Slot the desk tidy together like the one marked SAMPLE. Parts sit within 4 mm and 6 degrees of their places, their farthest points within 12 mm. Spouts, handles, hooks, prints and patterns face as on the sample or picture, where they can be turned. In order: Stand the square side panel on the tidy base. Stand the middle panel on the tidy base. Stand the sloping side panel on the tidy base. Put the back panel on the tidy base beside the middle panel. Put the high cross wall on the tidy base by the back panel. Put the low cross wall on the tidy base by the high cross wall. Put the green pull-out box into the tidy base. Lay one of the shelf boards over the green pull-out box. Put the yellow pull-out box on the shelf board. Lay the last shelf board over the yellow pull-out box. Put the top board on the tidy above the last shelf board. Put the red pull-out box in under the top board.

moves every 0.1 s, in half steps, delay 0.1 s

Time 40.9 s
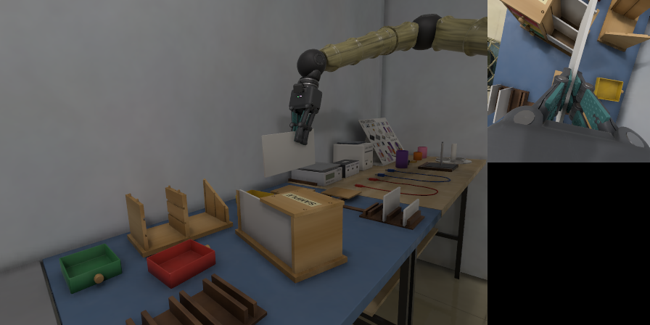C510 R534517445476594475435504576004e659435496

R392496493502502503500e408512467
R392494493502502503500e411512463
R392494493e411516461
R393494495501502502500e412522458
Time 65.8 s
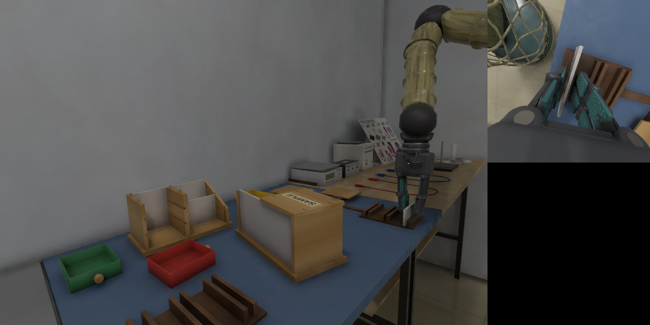C510 R612567424494600494433501574023e671428496

hold
R500498500500500500477
R500500500
hold
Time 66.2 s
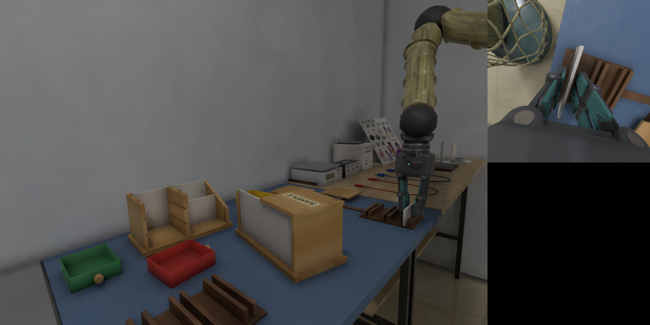C510 R613567424494600494433501574015e671429497

hold
hold
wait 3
R499478498
R498456501
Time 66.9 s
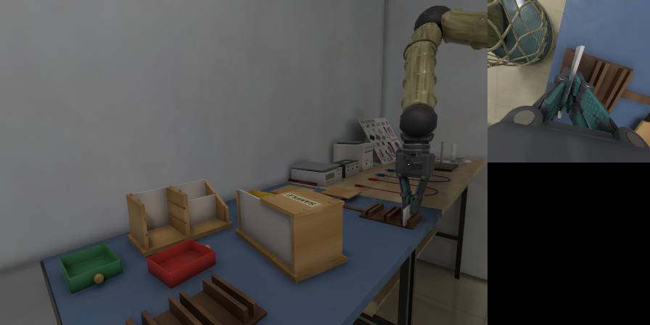C510 R613567424494600494433501574004e671429497

R495446503e533462488
R487450509e529468490
R471464524500504500500e521478491
R453476541502508499500e509488496
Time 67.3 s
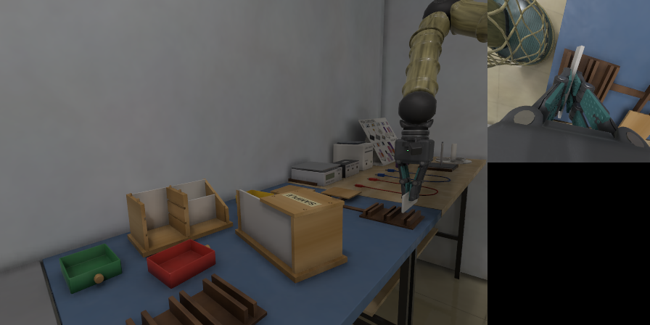C510 R610556425494600494433500574004e678420494

R436480555502512499500e502496499
R422478564500514500500e497500499
R420476568501514502500e496502501
R420476568501514502500e490504499
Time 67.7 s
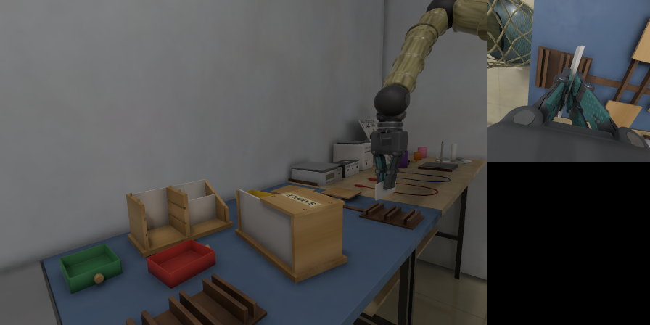C510 R596551438494600494440501580004e678420494

R419476566501514502500e483506499
R417476567501514502500e477508498
R419478566501512502500e473510499
R419476566503512501500e470510498
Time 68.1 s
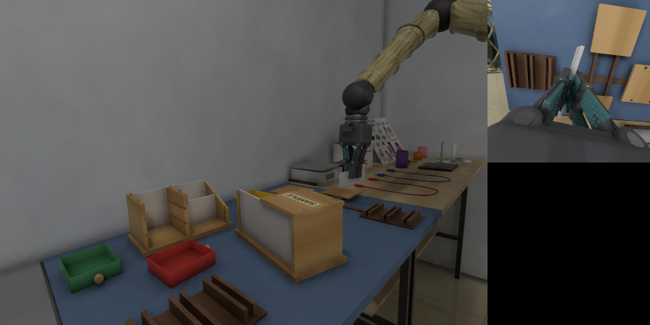C510 R578546453493600495449501586004e673422494

R419476569503514501500e466510496
R419478566500514500500e464512497
R419476566501514502500e462514497
R420476568501514502500e458514494
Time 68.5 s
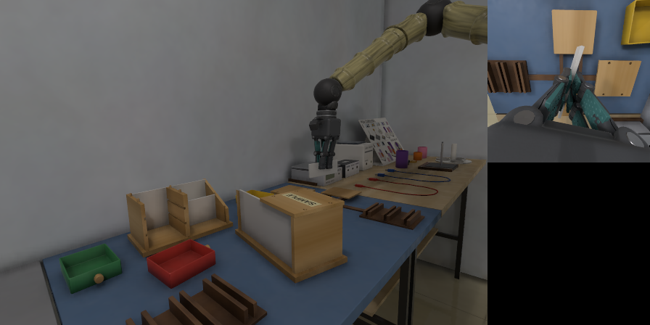C510 R560540468493600496458501591004e665425493

R420476568501514502500e454516492
R417476567501514502500e451518492
R419478566501514502500e447520489
R423478566503514501500e449520488
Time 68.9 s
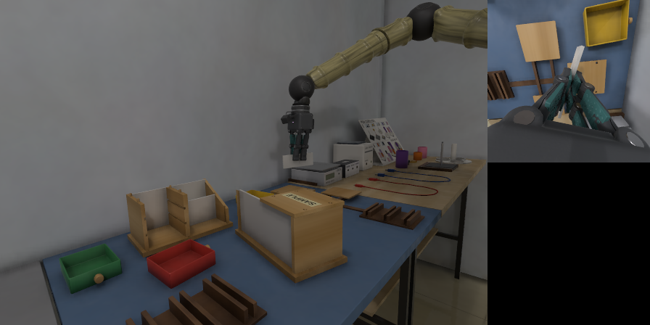C510 R544536481493600496467501594004e657428492

R436482555503512501500
R448488542501508502500
R466506528501506502500
R481518515
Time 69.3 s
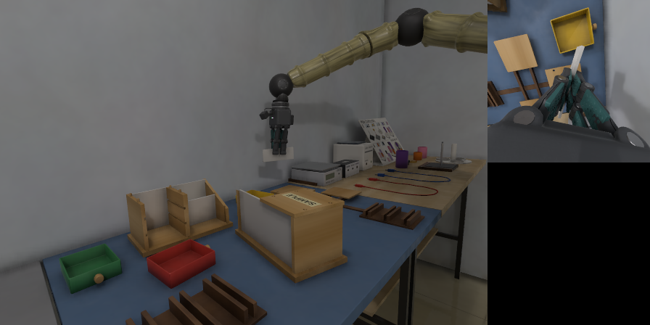C510 R530532494492600497475501597004e647433490

R492516506
hold
hold
hold
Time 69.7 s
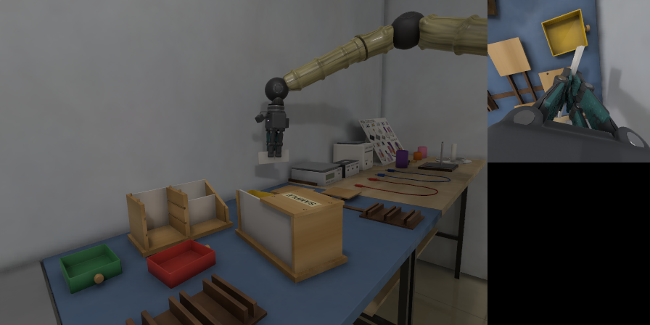C510 R527534496492600498476500597004e644435489

hold
hold
hold
R502500499
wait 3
B500500503
B500500514
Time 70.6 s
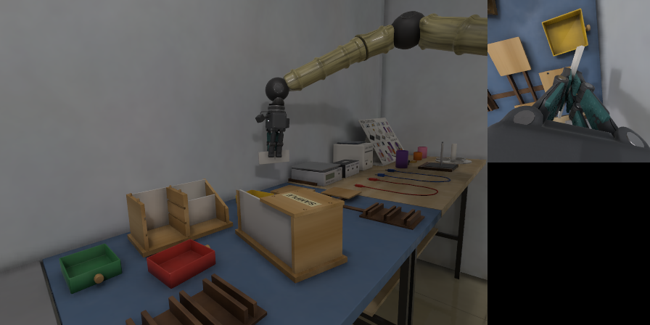C510 R527534496492600498476500597004e644435489

B500500531
R495500496502500499500 B500500546
B500500556
R497498495 B500500564
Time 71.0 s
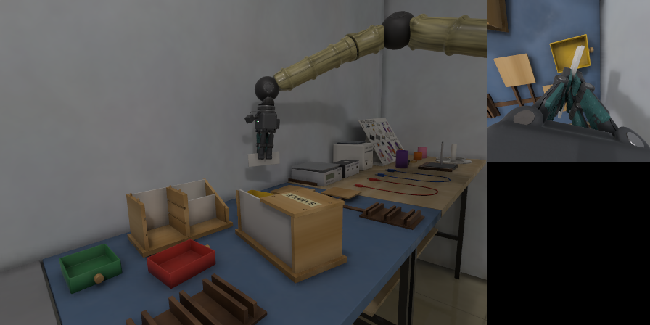C510 R514535483492600497468500595004e631435486

B500500568
R499500498 B500500567
B500500563
B500500554
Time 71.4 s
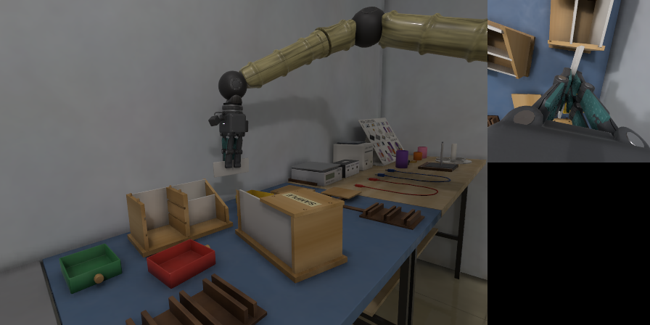C510 R486534448493600496450500587004e600434474

R503498501 B500500542
B500500527
R502498503 B500500512
R503500505
